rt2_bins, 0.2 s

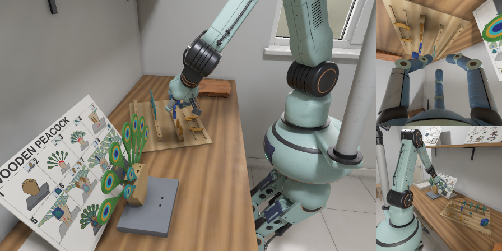R 436 83 234, 39 -49 -78, 92 22 32, 32, tips 0 -24 146, 21 12 147, -21 12 147. Base. Camera 312 805 595, 9 -85 -52, -99 -11 2

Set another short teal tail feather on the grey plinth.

0 134 118 125 134 133 131 197 128 128 128 128 128 128 128 128 128 128 128 128
